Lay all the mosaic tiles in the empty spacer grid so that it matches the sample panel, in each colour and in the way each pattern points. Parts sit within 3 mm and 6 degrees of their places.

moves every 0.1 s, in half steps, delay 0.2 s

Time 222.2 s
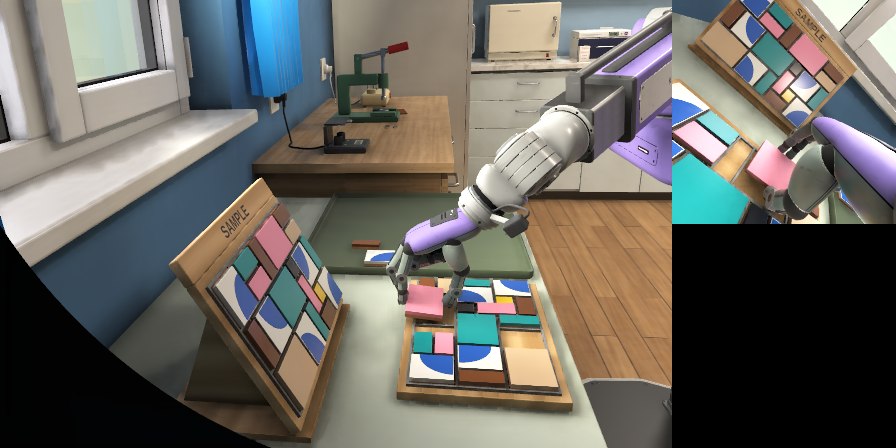C520 R531600441491599507401490513046t515516622i523577623m506577623r492528564l483531556e581547455

hold
R502500501494500501500
R502502504492500501500
R502500504
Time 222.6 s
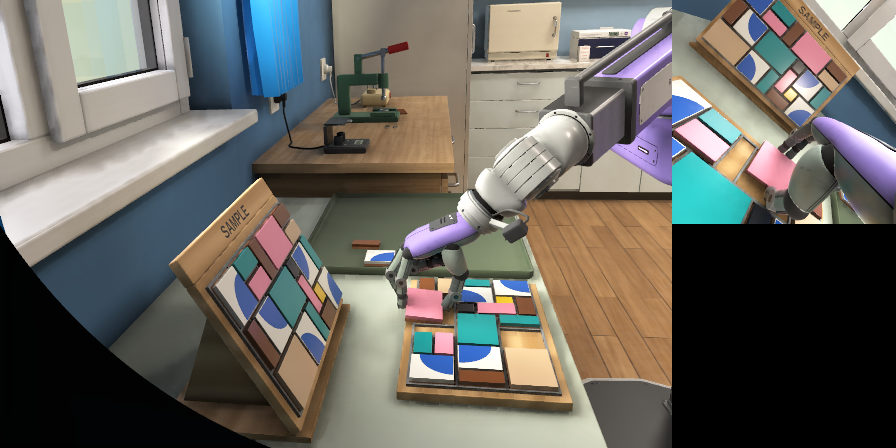C520 R531601441491599507401491513046t514515622i523577623m506577623r492528564l483531556e581548455

Rt500509499i500496500m500494499
Rt500503500i500499500m500498500r500500499
Rt500499500i500501500m500501500r500500501
Rr499500500
Ri500501500m500501500r500500499
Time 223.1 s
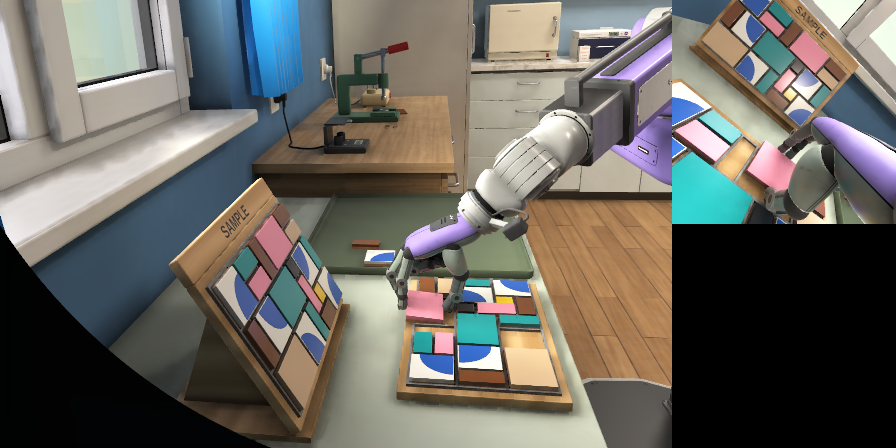C520 R531602441491600503401490514048t514514622i523577623m506577623r492528564l483531556e581549456

Rt500499500i500501500m500501500r500500499
Rt500498500i500502500m500502500
Rt500497500i500502500
R500498503500500497500t500499500i500503500m500502500r500500502l500500502
R498494503495502482500t500501500m500502500r499501506l499500505
